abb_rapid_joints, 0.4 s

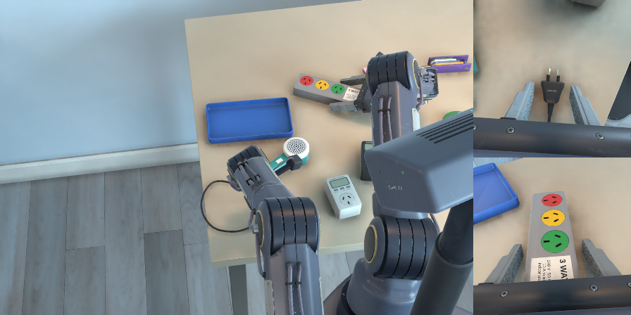R joints 59 55 -34 67 93 77 47, 376 -699 19, 86 9 -50, 10 -99 0, 80. L joints -62 80 -21 61 32 56 86, 354 -302 19, -19 -24 -95, -77 64 -1, 48. Torso joints 538. Camera -32 503 1373, 32 -53 -79, -88 -48 -4
T_ROB_R: MoveAbsJ [59.4,55.2,-34.1,67.0,93.1,76.6,46.8], vmax, fine, tool0;
T_ROB_R: g_MoveTo 80.0;
T_ROB_L: MoveAbsJ [-61.5,80.2,-20.7,61.3,32.2,55.7,85.9], vmax, fine, tool0;
T_ROB_L: g_MoveTo 48.0;
Set_torso [538.2];

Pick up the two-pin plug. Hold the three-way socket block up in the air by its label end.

T_ROB_R: MoveAbsJ [59.4,55.3,-34.1,67.0,93.1,76.6,46.9], vmax, fine, tool0;
T_ROB_R: g_MoveTo 40.0;
T_ROB_L: MoveAbsJ [-61.4,80.5,-20.8,60.8,32.2,56.0,86.0], vmax, fine, tool0;
T_ROB_L: g_MoveTo 5.7;
